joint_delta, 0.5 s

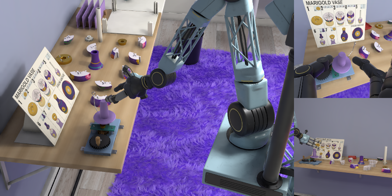R joints 46 17 45 145 14 -34 70, 654 -41 228, 83 -5 -56, -6 -100 0, 52, tips 0 -39 176, 30 125 157, 0 36 178, -30 125 157. Torso joints 486. Base. Camera -52 1368 1388, 29 -74 -60, -93 -36 0

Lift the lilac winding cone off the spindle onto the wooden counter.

R437559449462567527430499t500500500i500500500m500500500r500500500
